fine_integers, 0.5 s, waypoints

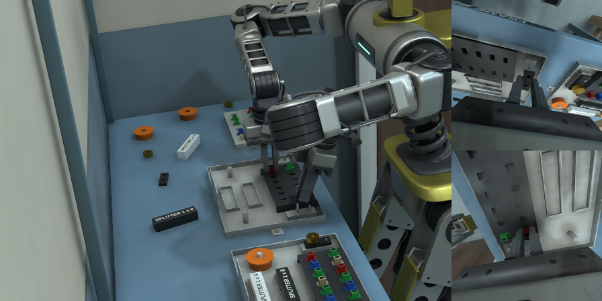R 305 -123 36, 0 0 -100, 100 0 0, 12. L 273 65 62, 34 0 -94, 0 100 0, 19. Base. Camera 579 1427 897, -10 -88 -46, -98 16 -10
30494,-12308,3617,22182,22179,34,1173,27266,6468,6168,-43,27943,-54,1900,0,0,0

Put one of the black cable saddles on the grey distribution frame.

30494,-12308,3417,22204,22160,-45,770,27376,6484,6132,-44,27963,-53,1210,-42,3,4
